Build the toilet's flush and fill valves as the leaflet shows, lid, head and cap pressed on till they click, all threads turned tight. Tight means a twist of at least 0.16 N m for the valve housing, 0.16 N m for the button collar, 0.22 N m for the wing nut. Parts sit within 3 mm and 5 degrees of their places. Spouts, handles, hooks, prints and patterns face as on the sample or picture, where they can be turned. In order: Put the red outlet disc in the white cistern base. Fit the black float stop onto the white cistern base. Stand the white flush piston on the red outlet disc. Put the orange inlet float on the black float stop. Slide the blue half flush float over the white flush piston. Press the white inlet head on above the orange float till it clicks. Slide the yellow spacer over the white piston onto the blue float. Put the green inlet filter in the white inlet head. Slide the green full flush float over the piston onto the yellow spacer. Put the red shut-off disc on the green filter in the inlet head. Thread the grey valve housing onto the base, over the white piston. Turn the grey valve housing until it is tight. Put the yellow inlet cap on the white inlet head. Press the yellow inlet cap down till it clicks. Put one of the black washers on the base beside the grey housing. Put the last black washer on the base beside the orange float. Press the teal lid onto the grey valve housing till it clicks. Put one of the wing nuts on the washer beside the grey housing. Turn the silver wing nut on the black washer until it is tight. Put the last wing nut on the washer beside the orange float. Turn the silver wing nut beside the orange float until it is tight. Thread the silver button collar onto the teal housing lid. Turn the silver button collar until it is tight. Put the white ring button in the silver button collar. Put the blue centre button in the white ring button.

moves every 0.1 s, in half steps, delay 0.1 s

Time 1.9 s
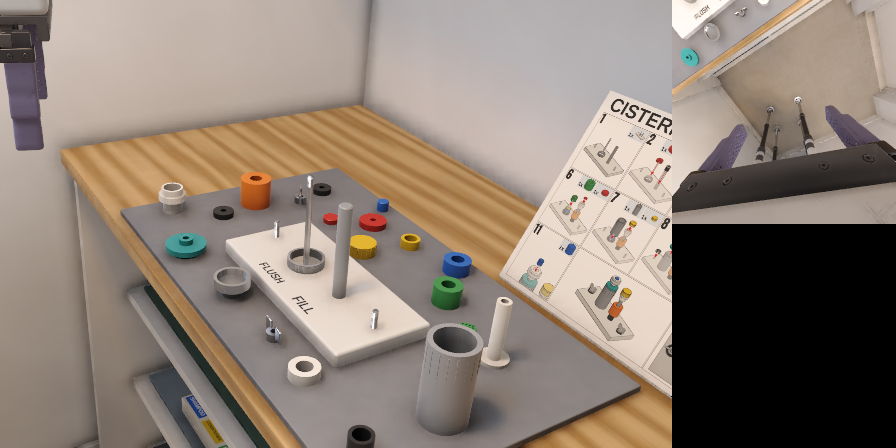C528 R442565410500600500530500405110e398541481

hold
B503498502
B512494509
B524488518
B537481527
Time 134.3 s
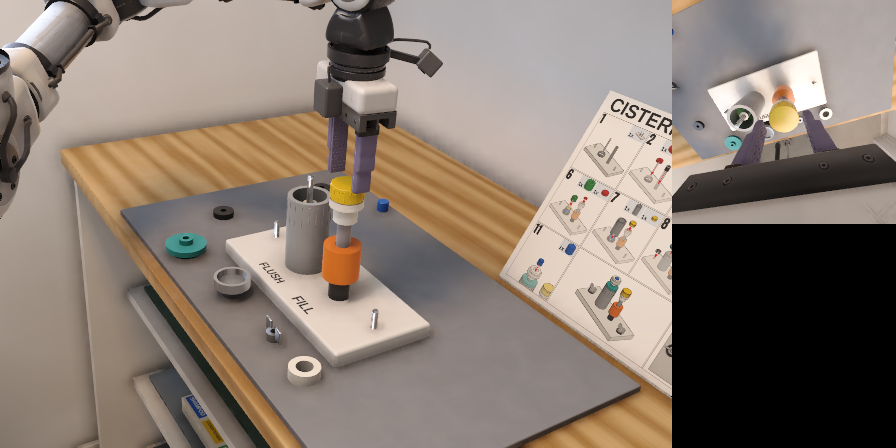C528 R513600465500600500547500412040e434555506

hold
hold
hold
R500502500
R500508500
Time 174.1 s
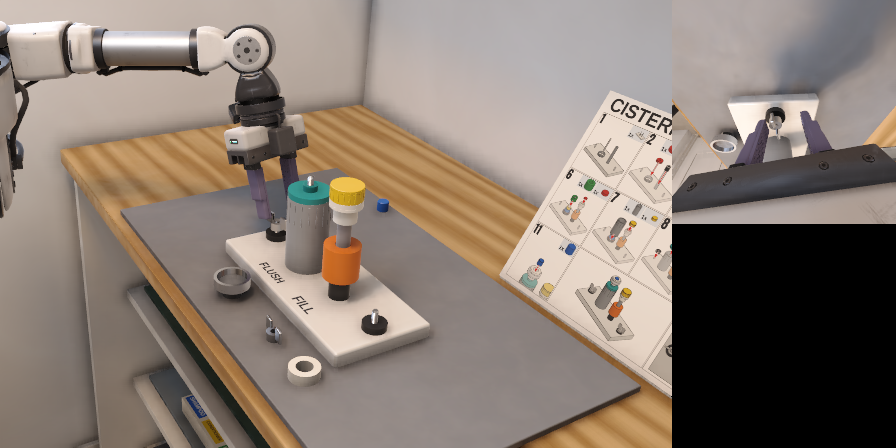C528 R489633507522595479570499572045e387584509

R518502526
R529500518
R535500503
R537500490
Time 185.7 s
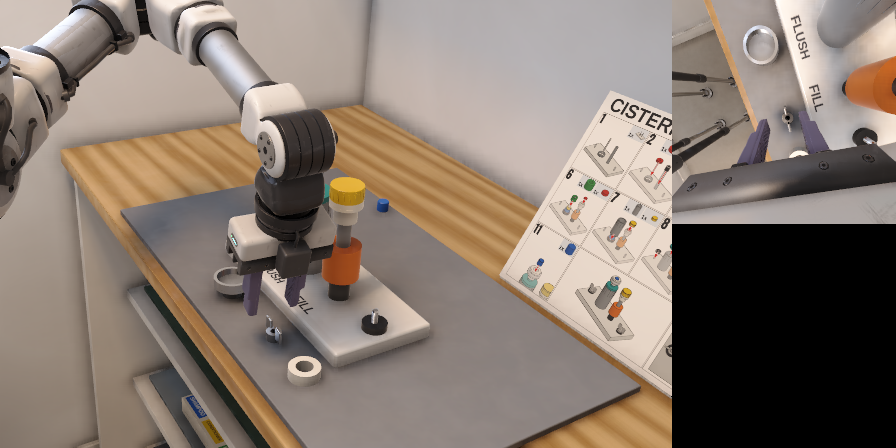C528 R492636447490597520589500547042e443557504

hold
hold
hold
hold
R504506499500498500500
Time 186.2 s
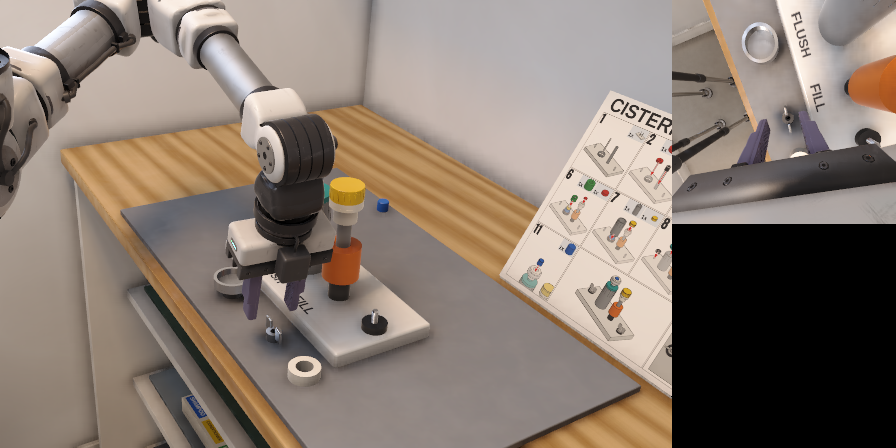C528 R492636447490597520589500546042e444558504

R508514497500496500500
R510524497500496500500
R506528497500496500500
R502524500
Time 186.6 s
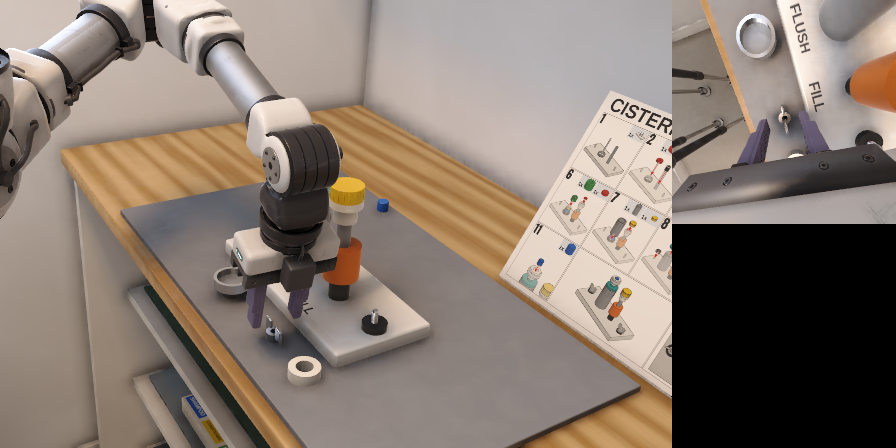C528 R493640447489597520587500549042e446560504

R502516500
hold
hold
hold
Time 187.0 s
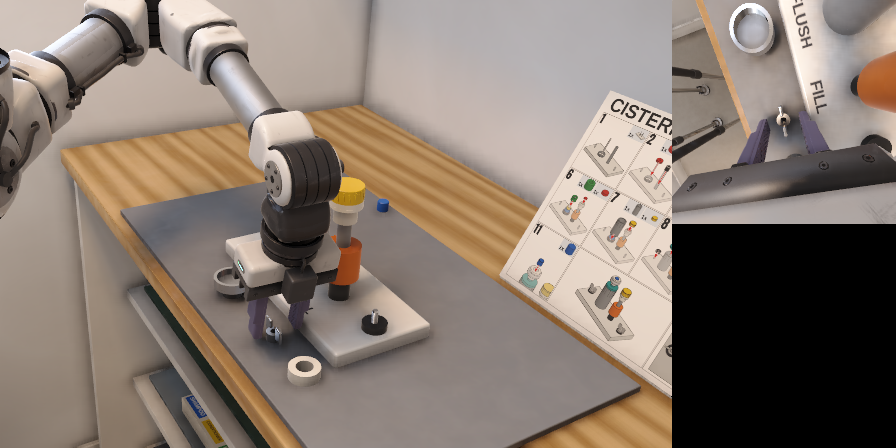C528 R494642447489597520587500549042e447561504

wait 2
R500500500500500500460
R500500500500500500460
R500500500500500500460
R500500500500500500468
hold
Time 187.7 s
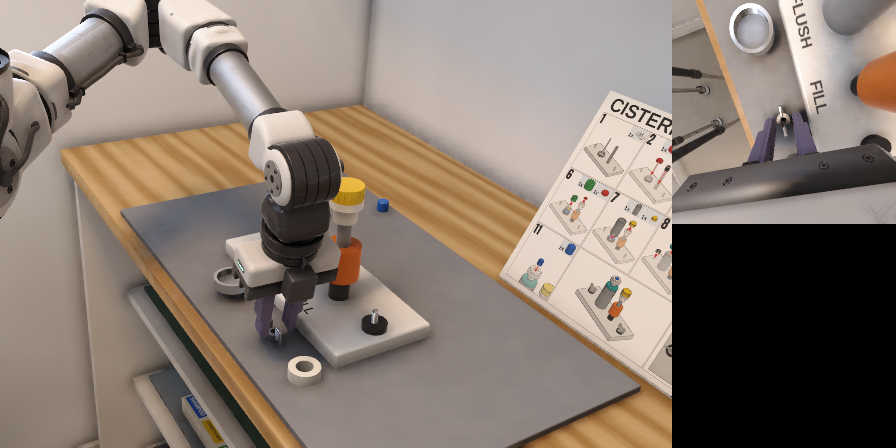C528 R494642447489597520587500549010e447561504

hold
R500494500
R502482500
R512462500500496500500
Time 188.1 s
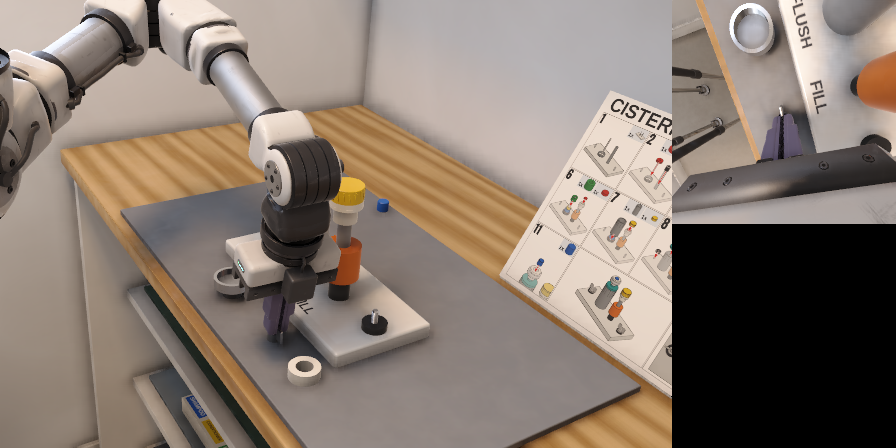C528 R494641447489597520587500549003e447560504

R531442501500492500500
R555432504500486500500
R578432504500478502500
R592444504500474502500
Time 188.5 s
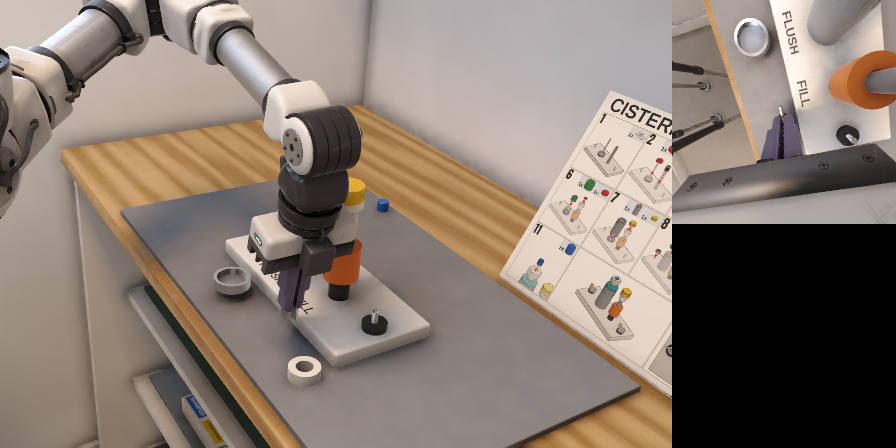C528 R501630447488597519583500555003e450555501

R600460503500474500500
R588484505500476498500
R567508504500482498500
R541524502500488500500
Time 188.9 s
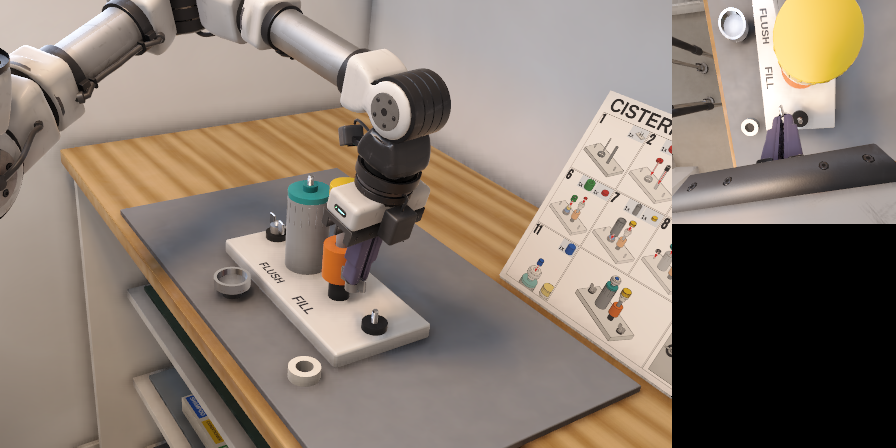C528 R520623448484597516572501569003e461555495

R520524501
R506516501
hold
hold
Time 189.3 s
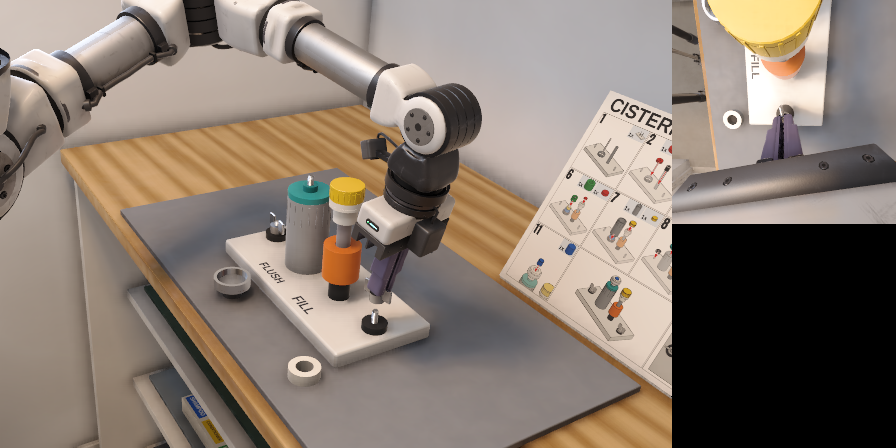C528 R524627448483597515570501572003e463557494

hold
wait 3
R500508500502500498500
R500514500
R500518498
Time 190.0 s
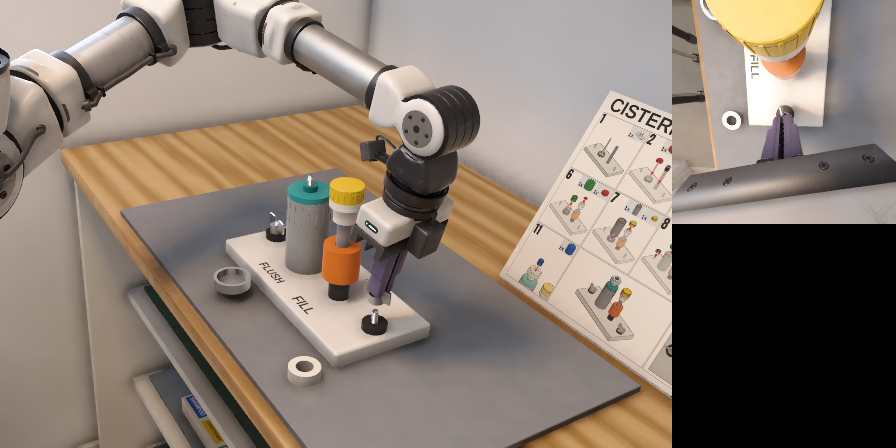C528 R524628448484597516570499572003e463557494

R500516498
R500512500
R500510502
hold
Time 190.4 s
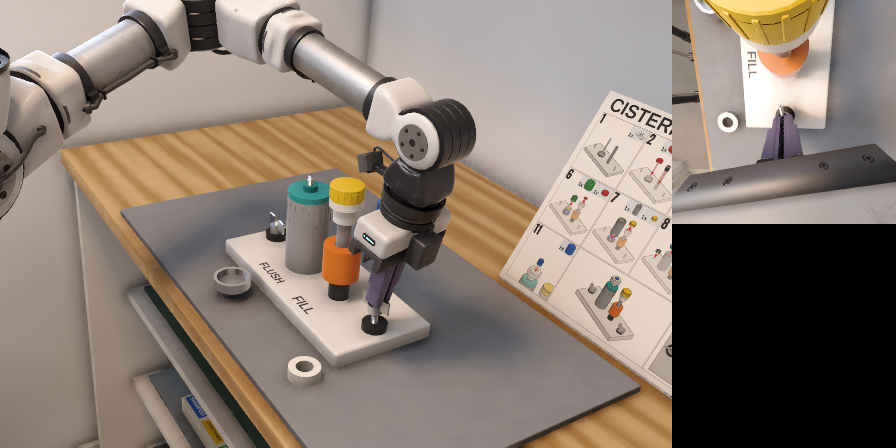C528 R524631448484597516570499572003e464558495

hold
hold
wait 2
R500506500
R500512500500500500540
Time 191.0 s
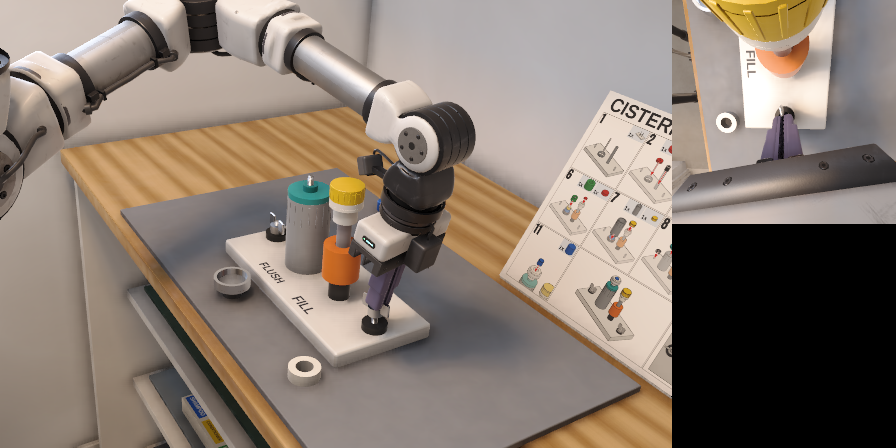C528 R524632448484597516570499572003e464559495

R500512500500500500540
R500506500500500500540
R500500500500500500537
hold
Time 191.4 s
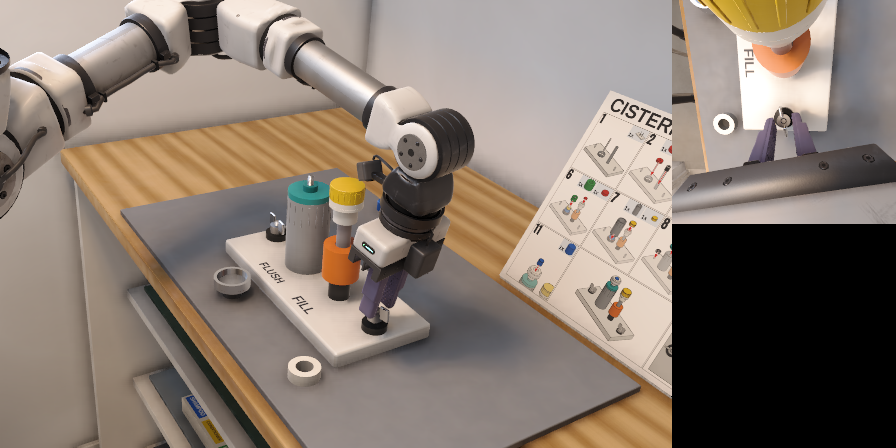C528 R524634448484597516570499572037e464559495

R500500500
R500500502
R505500507
R510498515
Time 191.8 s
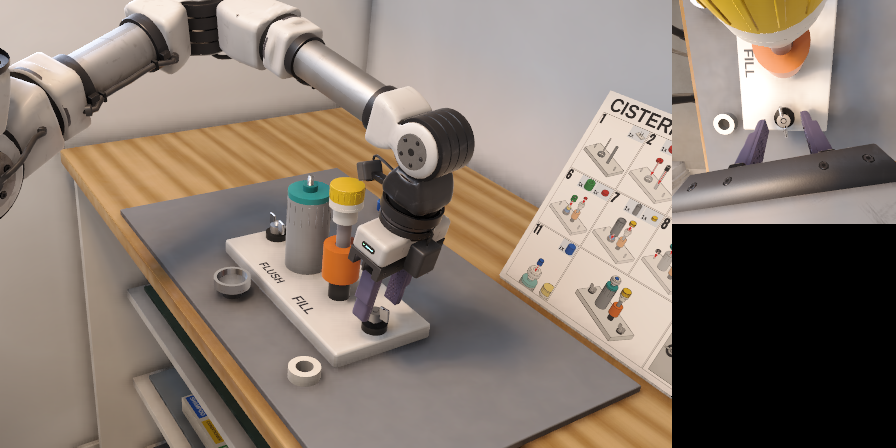C528 R524633449484597516570500572046e464559495

R504498524
R493500531
R493500535
R505500534
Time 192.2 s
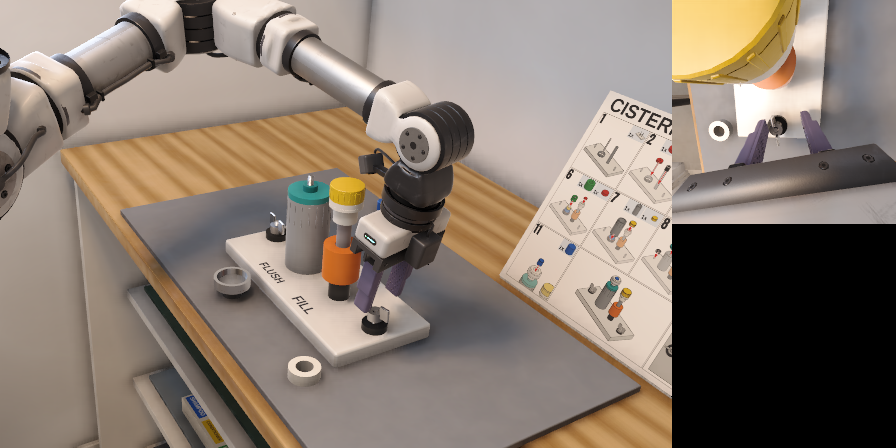C528 R524633455484598516570500572046e461559497

R520500525
R529500518
R535502503
R537502488
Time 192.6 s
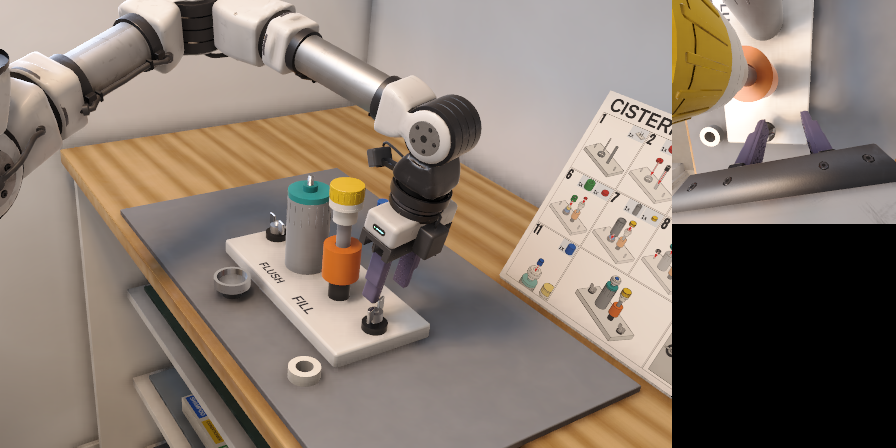C528 R528633458484597516570500572046e462560496

R533502477
R525500468
R510500462
R495500466
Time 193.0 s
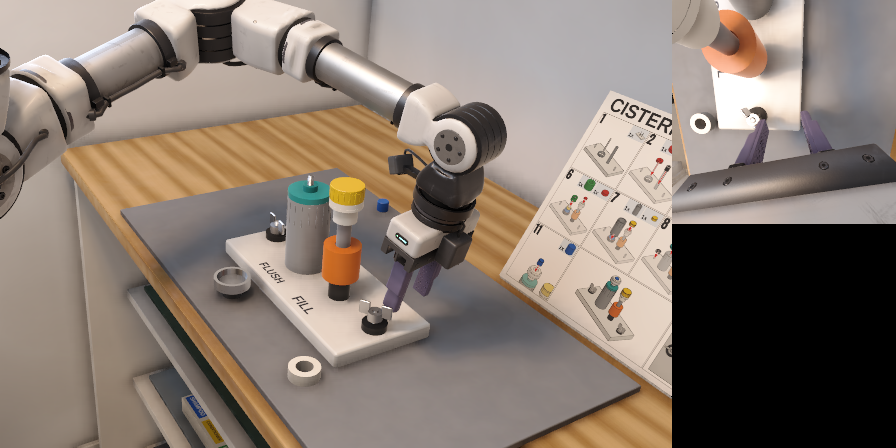C528 R533633452484597516570500572045e468561492

R482500474500500500500
R471500482
R465500495
R461500510
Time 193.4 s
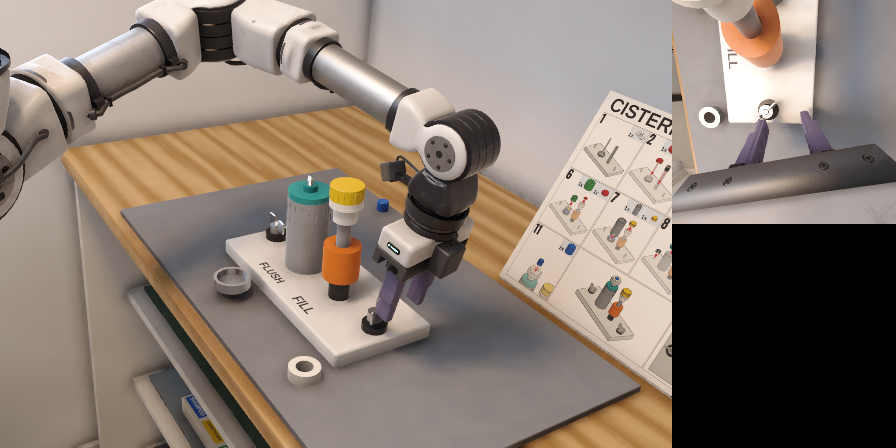C528 R529633449485597516570499572045e467560493

R467500525
R475502536
R490502538
R503500534
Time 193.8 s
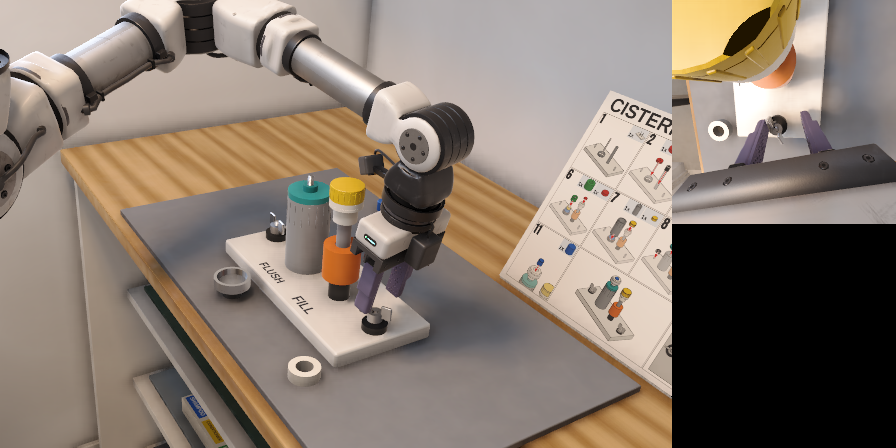C528 R524634454484597516570500572046e461560497

R518500526
R529500520
R537500504
R539502490
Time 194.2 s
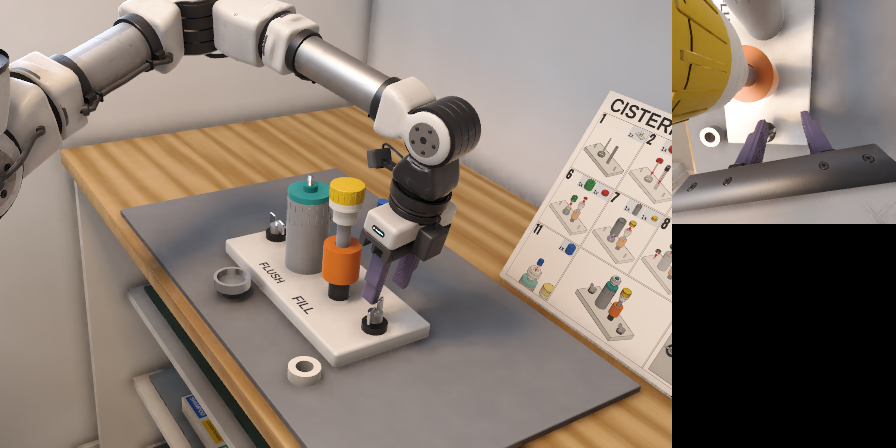C528 R528634458484597516570500572046e463560496

R533502475
R525502466
R510500462
R497500466
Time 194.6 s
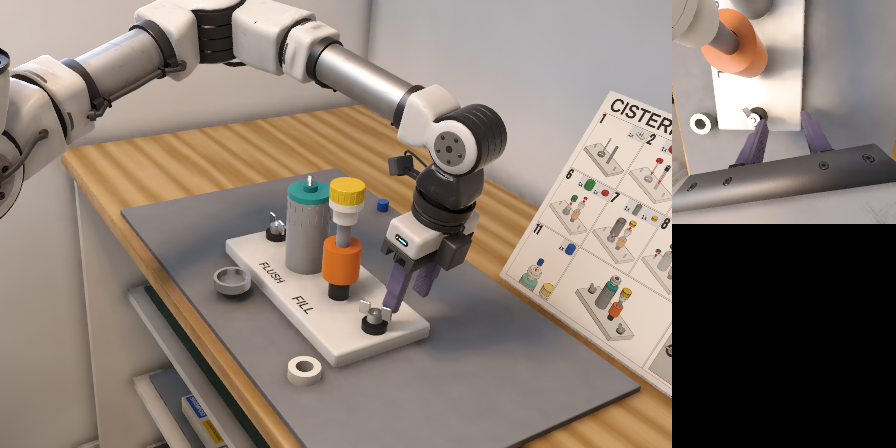C528 R533634452484597516570500572045e468561492

R482500474
R471500482
R465500495
R463500510
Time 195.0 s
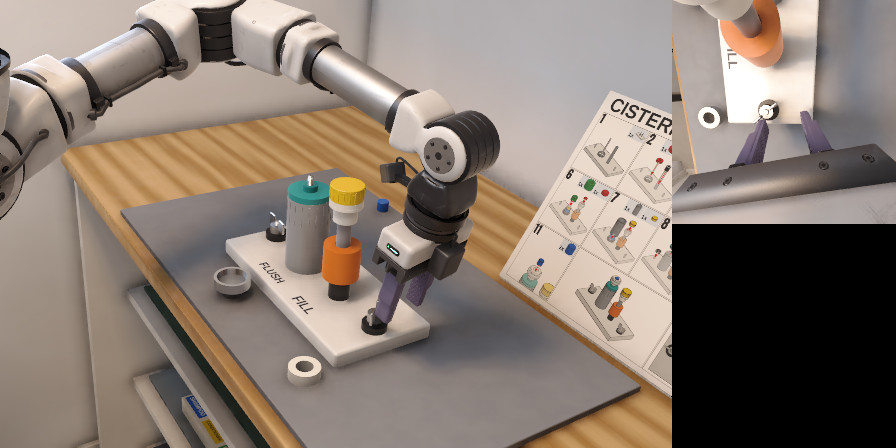C528 R529634449484597516570499572045e467560493

R467500525
R475500536
R490500538
R503500534
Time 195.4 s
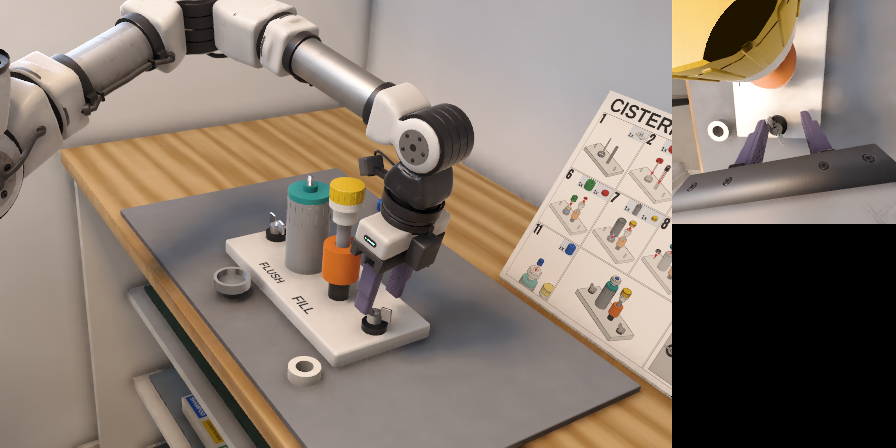C528 R524634454484598516570500572046e461560497

R518502528
R529502520
R537502504
R537502488
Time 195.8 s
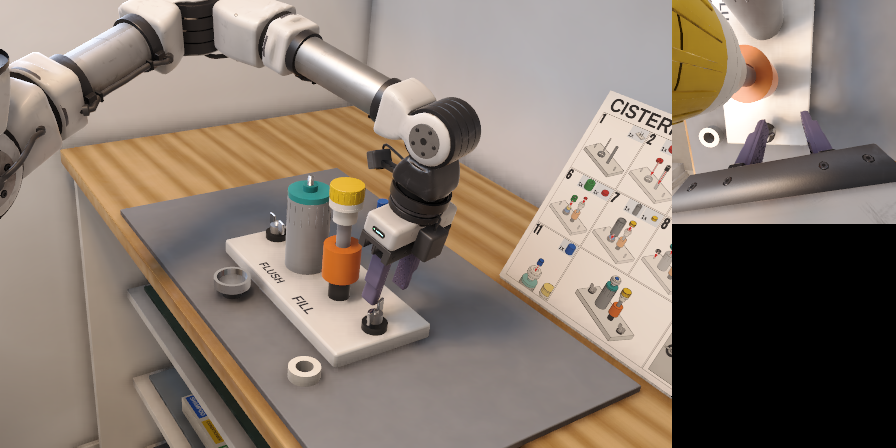C528 R528634458484597516570500572046e463561496

R533500475
R526500470
R514500476
hold
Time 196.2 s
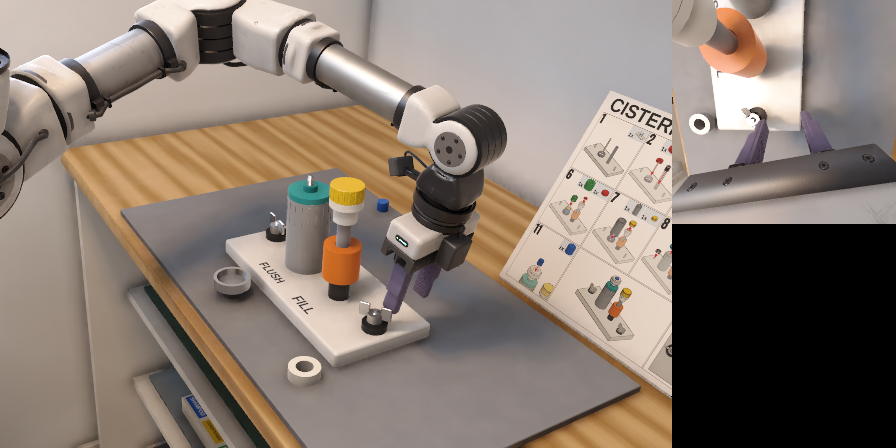C528 R533634453484597516570500572046e468561492

hold
hold
R496500488
R490500477
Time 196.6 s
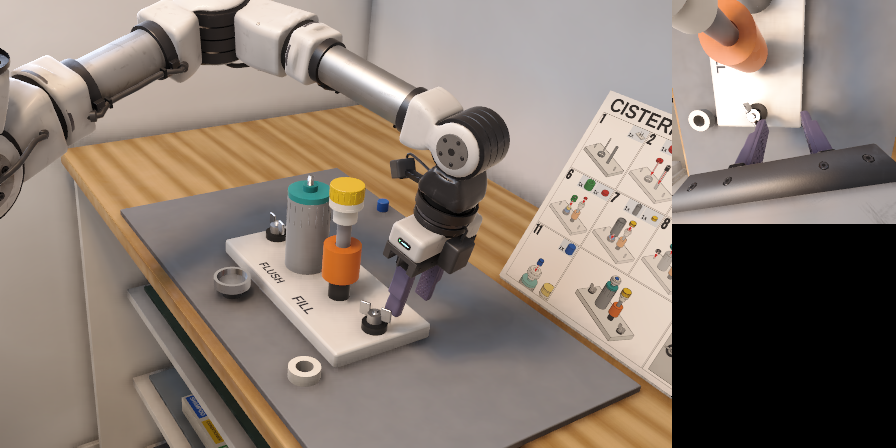C528 R533634452484597516570500572045e468561492

R480500473
R473500482
R465500495
R463500510
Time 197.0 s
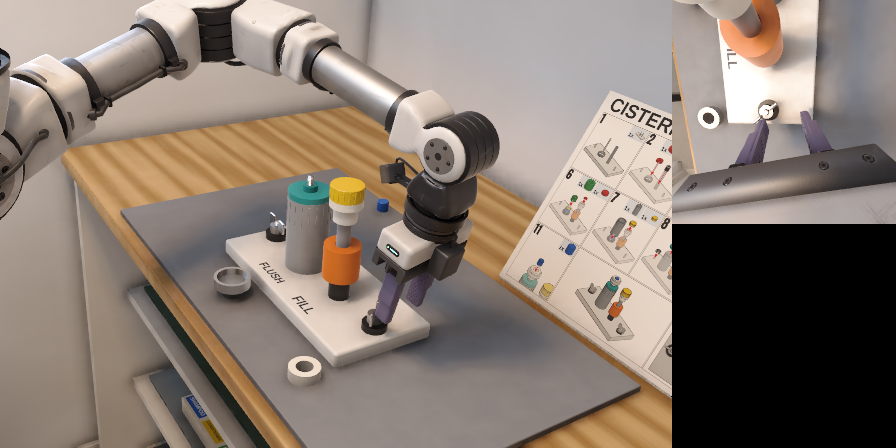C528 R529634449485597516570499572045e467560493

R467500523e469504523
R475502534
R490502538
R503500536
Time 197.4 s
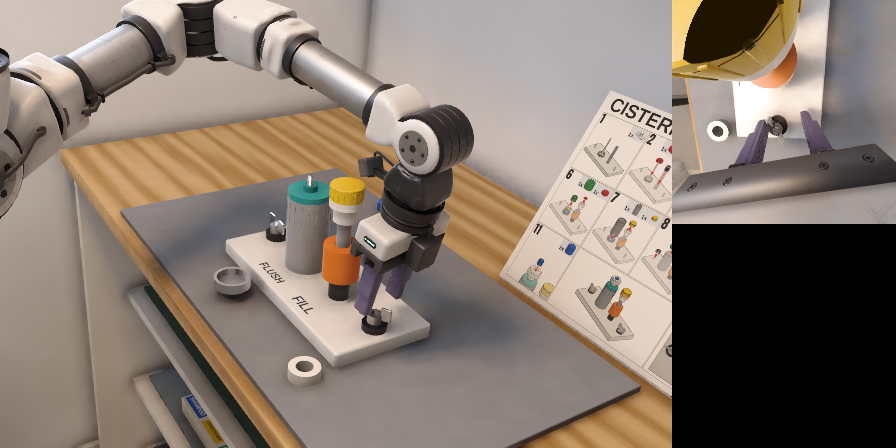C528 R524634454484598516570500572046e461561497

R518500528
R529500520
R537502502
R537502488
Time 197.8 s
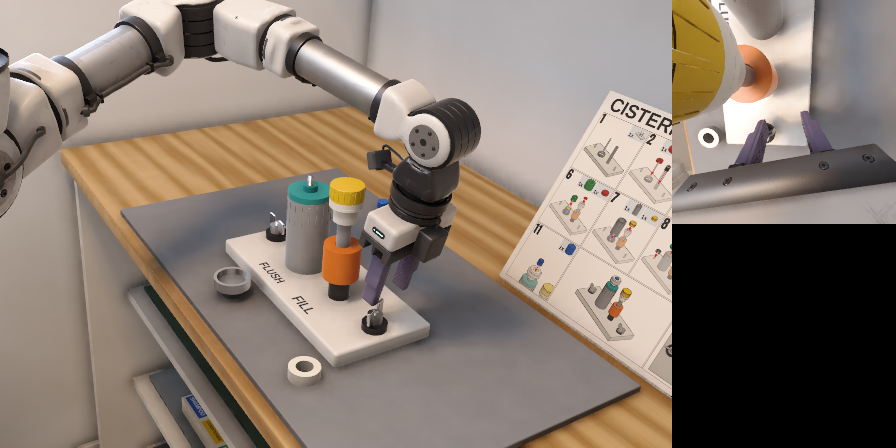C528 R528634458484597516570500572046e463562496

R531502475
R525500468
R510500462
R497500464
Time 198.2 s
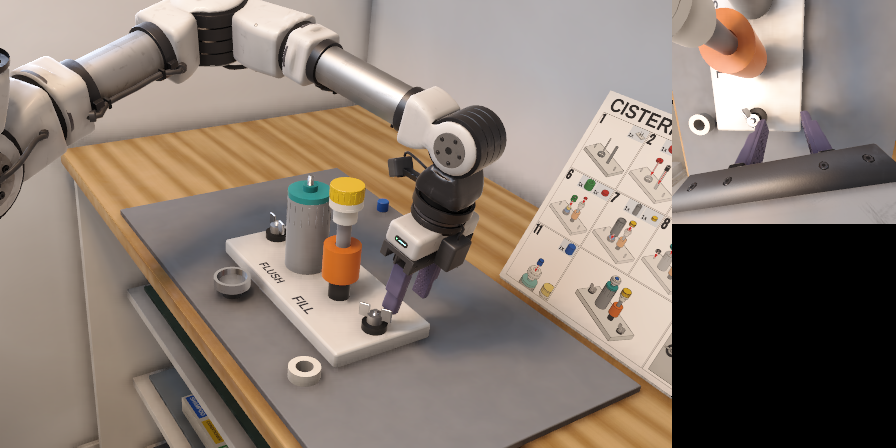C528 R533634452484597516570500572045e469562492

R482500472
R471500482
R465500497
R463500508500500500467
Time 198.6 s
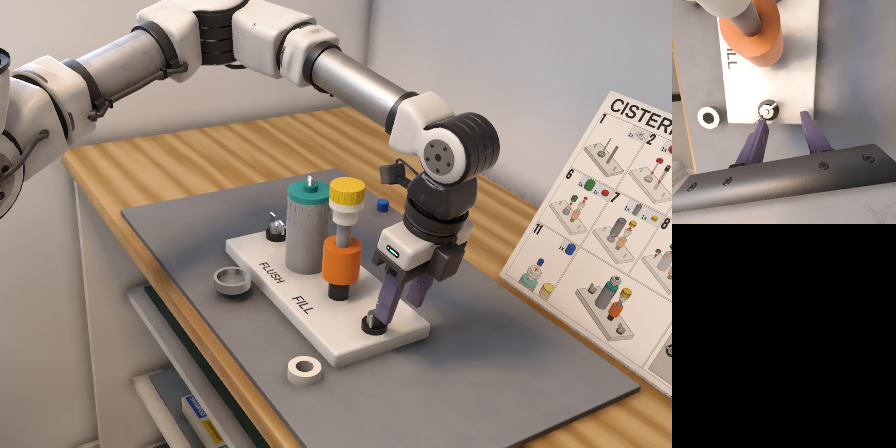C528 R528634449484597516570499572045e467561493

R468500503
R475500496500500502500
R487500492
hold
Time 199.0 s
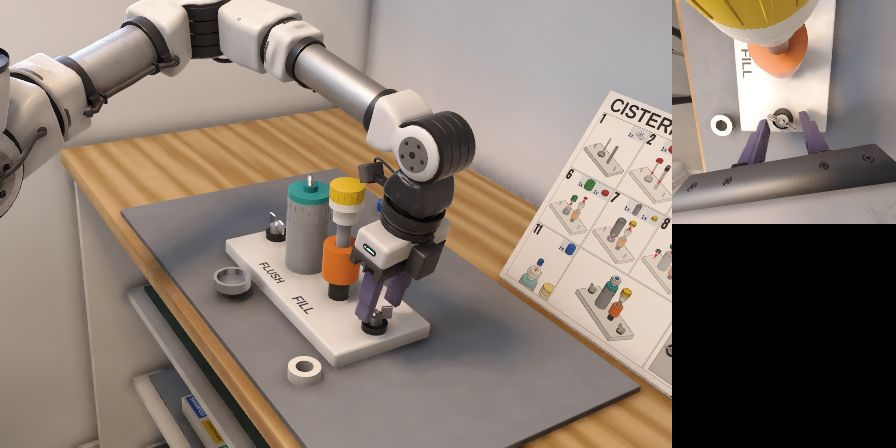C528 R523634448484597516570500572027e464561495

hold
hold
hold
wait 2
R500500500493540507500
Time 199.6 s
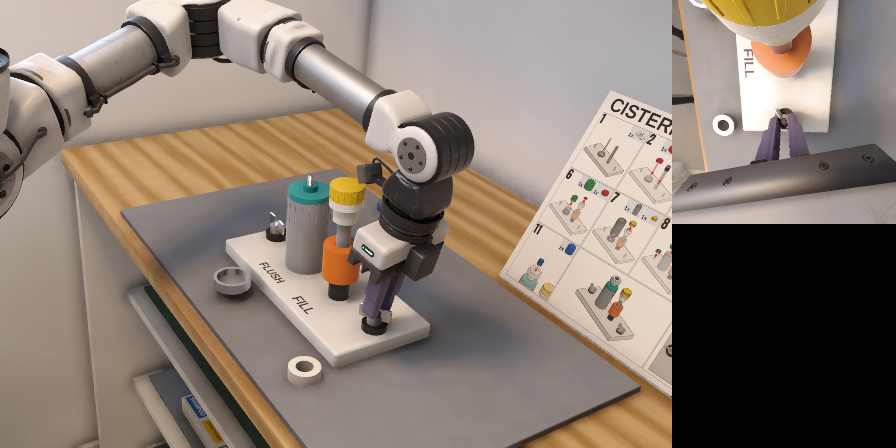C528 R523634448484597516570500572012e464561495

R502500500486580512500
R502500500484596515500
R500500500486586514500
R500500500490570512500
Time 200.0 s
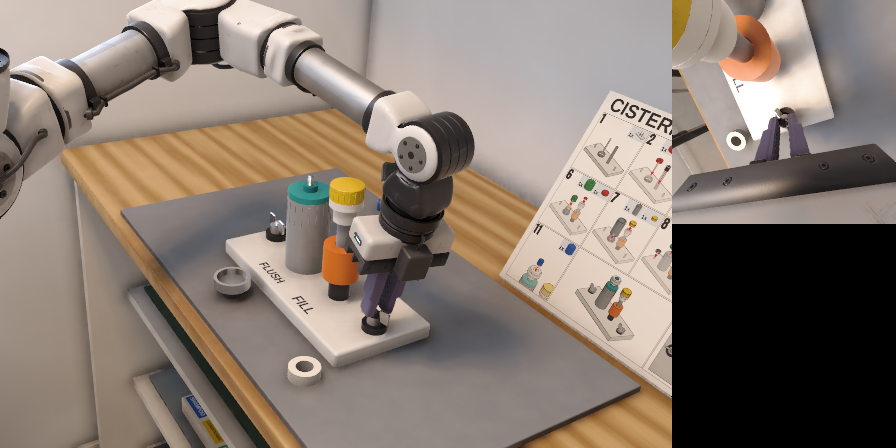C528 R523634448484597516595511529014e464564496

R500500500491552507497
R502500500495530505500
hold
R502500500500506500500
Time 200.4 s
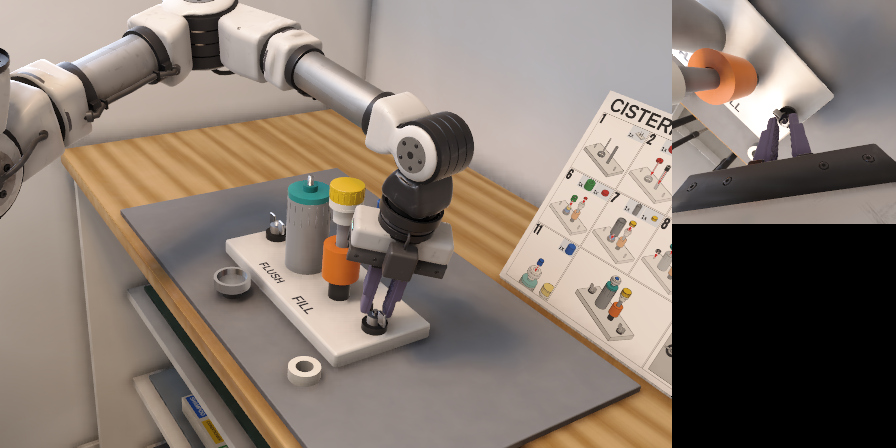C528 R523634448483597516599517500016e464565496

hold
hold
hold
hold
R502500500502488498530
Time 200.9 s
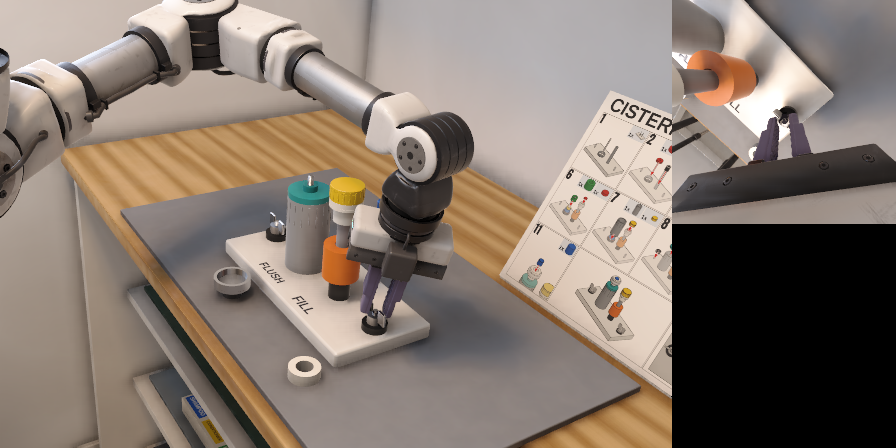C528 R523634448484597516599516499016e464565496

R502500500503476495500
R502500500504480497500
hold
hold
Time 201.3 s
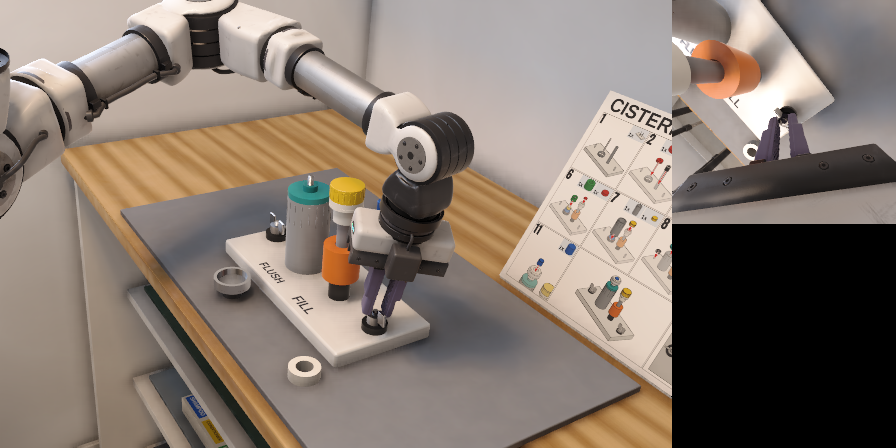C528 R524634448484597516598515512023e465564496

hold
hold
hold
hold
R500488500
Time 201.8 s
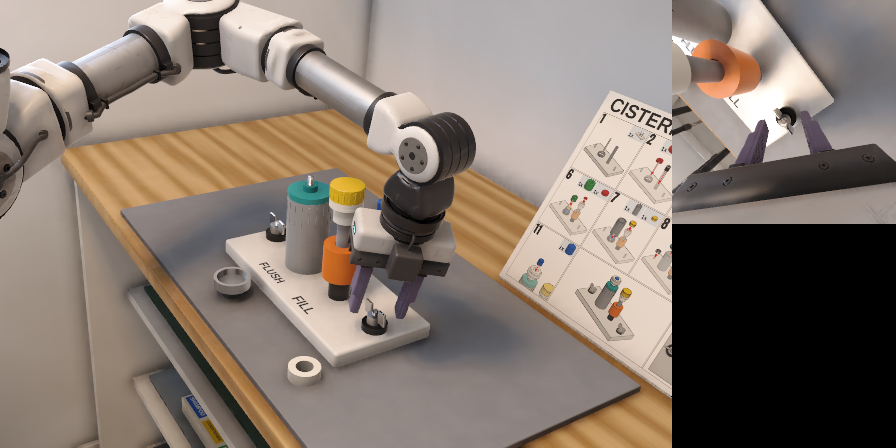C528 R524634448484597516598515511046e465564496

R498472500500500500522
R498444502500498498500
R494420503498496498500
R491400505495490497500
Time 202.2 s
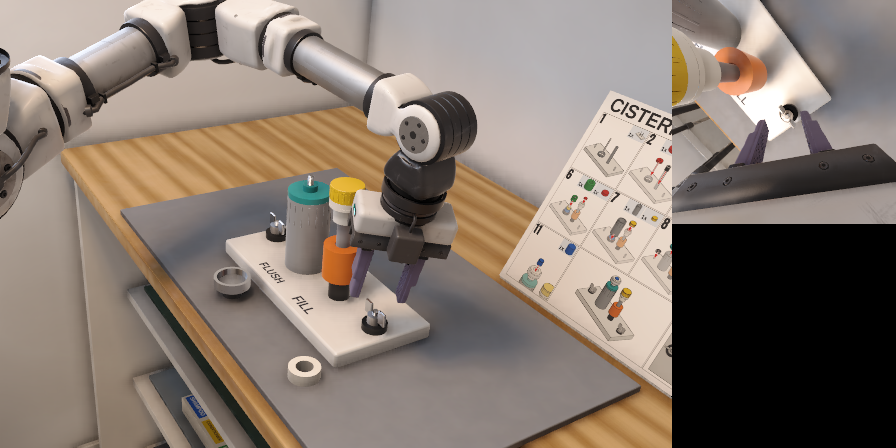C528 R523624448484598515598514512046e462559496

R483392509495482493500
R474400512493474491500
R464414516492468489500
R462436518492464489500
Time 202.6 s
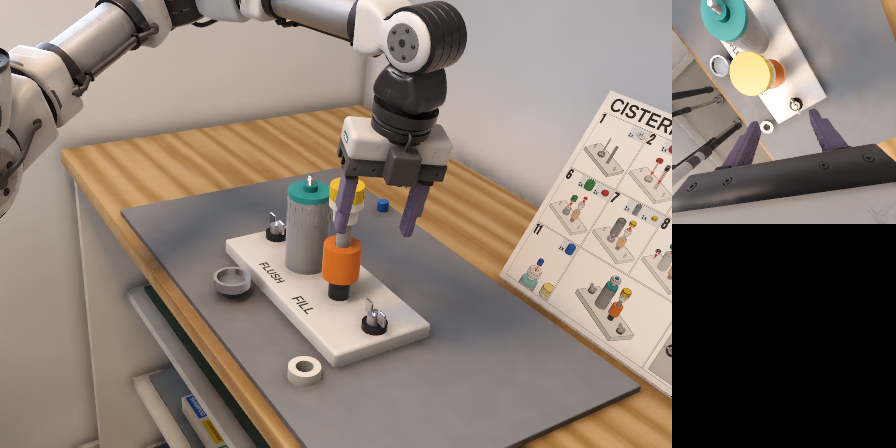C528 R518604451489599508596509528068e452550498

R463452520492462489500
R462468518495462491500
R460476518497460492500
R460486518497460494500
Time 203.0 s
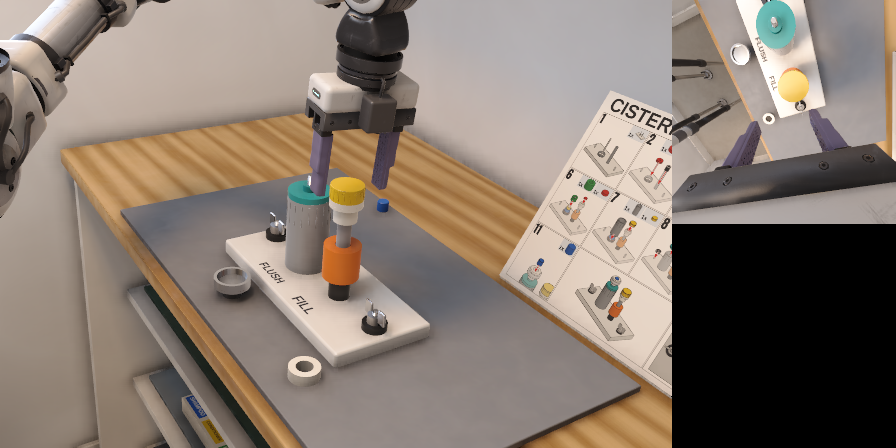C528 R511596454495600502585503552068e438546502

R460492518497460494500e446510516
R461500520499460496500e455528521
R461504520499460496500e452522517
R460510518499460496500
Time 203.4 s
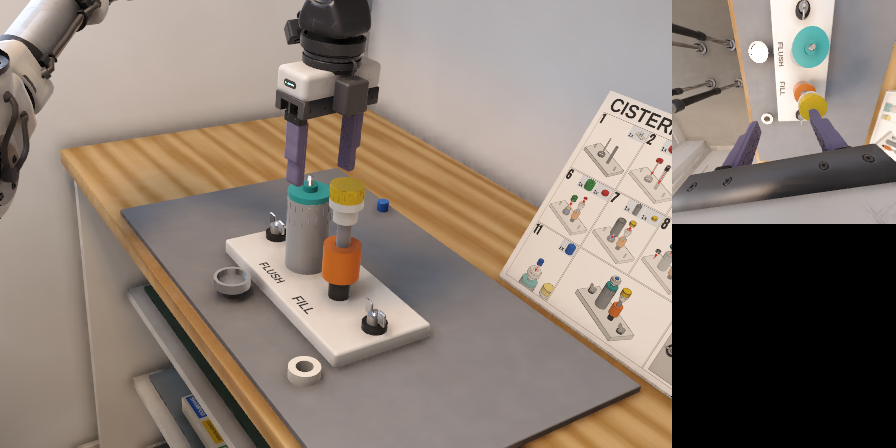C528 R503596458498600500567501574068e428549505

R460514518500460498500
R460520518500460498500
R461524520500460500500
R461530520500460500500
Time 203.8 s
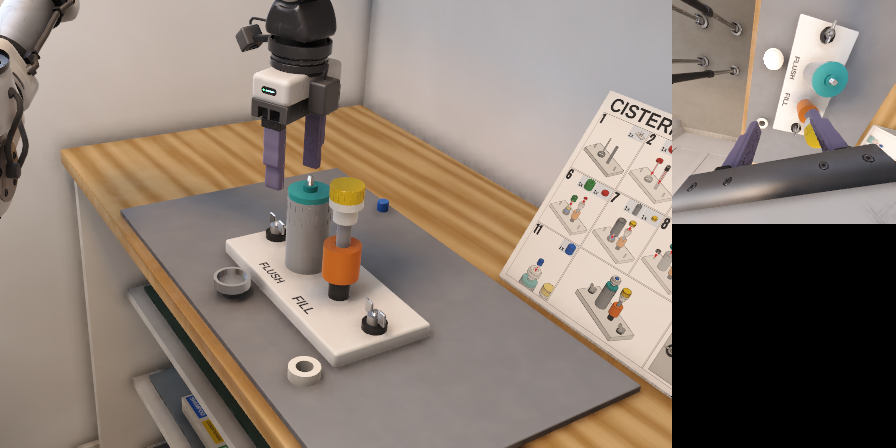C528 R494599462500600499544501590068e416549506

R460534518500460500500
R460542518500460500500e455534511
R460548518500460500500e458548515
R463560520500462500500e455542511
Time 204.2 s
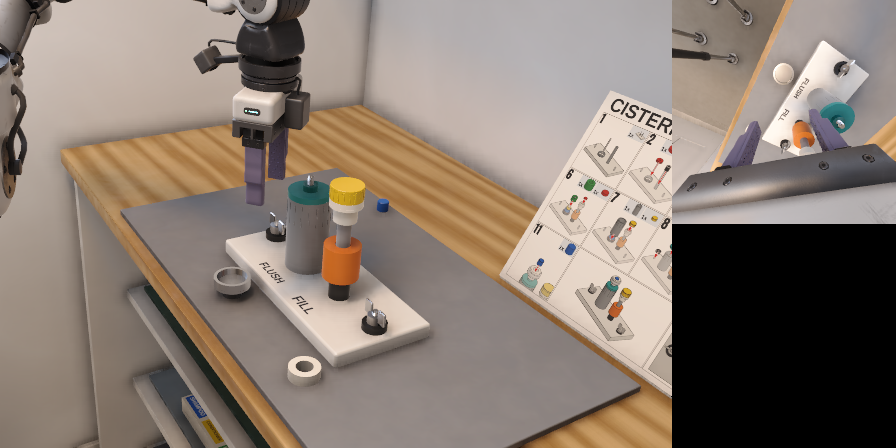C528 R486607466500600499517501599068e406554508

R461570520502462500500e452526501
R464584516500464500500
R470592513500468500500
R479582509500480500500
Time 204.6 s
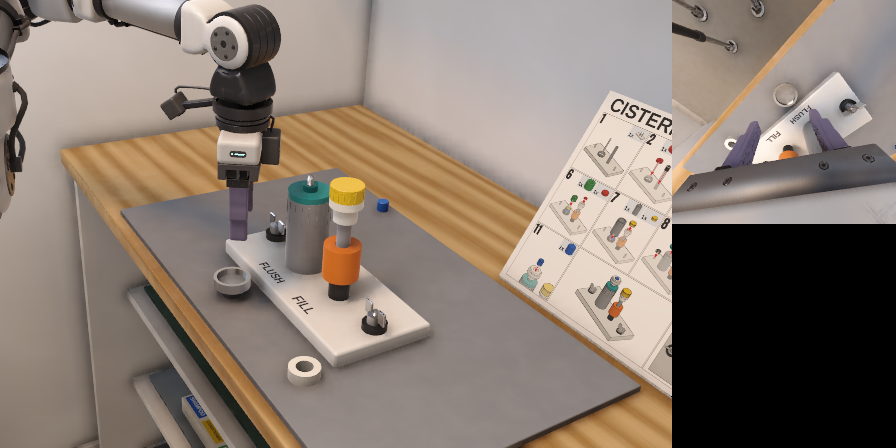C528 R479624469500600499491501600068e398560508

R489566506500488500500
R494544503
R498526500
R500512500
